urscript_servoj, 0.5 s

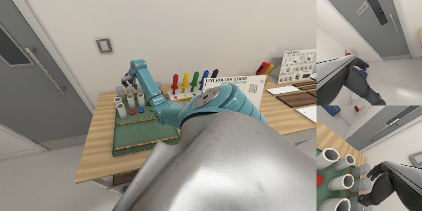R joints 37 20 20 83 16 -80 -40, 563 -486 179, 9 -29 -95, 98 19 4, 57, tips 15 11 124, 22 83 126, 4 83 125. L joints 104 56 -50 98 78 -109 35, 458 334 529, 0 0 -100, -100 0 0, 96, tips 15 12 123, 21 -106 124, 4 -106 125. Torso joints 419. Base. Head -58 46. Camera 78 -68 617, 37 -59 -72, -85 -53 0
servoj([0.6470, 0.3564, 0.3492, 1.4513, 0.2764, -1.4043, -0.6926]) # right
rq_move(104) # right
set_thumb([0.015, 0.011, 0.124]) # right
set_index([0.022, 0.083, 0.126]) # right
set_middle([0.004, 0.083, 0.125]) # right
servoj([1.8236, 0.9749, -0.8759, 1.7065, 1.3574, -1.9090, 0.6086]) # left
rq_move(0) # left
set_thumb([0.015, 0.012, 0.123]) # left
set_index([0.021, -0.106, 0.124]) # left
set_middle([0.004, -0.106, 0.125]) # left
set_torso([0.419])
set_base([0.000, 0.000, 0.0000])
set_head([-1.0145, 0.7991])

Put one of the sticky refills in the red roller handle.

servoj([0.8591, 0.2320, 0.3034, 1.1200, 0.2300, -1.3713, -0.4906]) # right
rq_move(93) # right
set_thumb([0.015, 0.009, 0.124]) # right
set_index([0.022, 0.084, 0.126]) # right
set_middle([0.004, 0.085, 0.125]) # right
servoj([1.8234, 0.9749, -0.8753, 1.7068, 1.3584, -1.9092, 0.6092]) # left
set_base([0.000, 0.000, 0.0001])
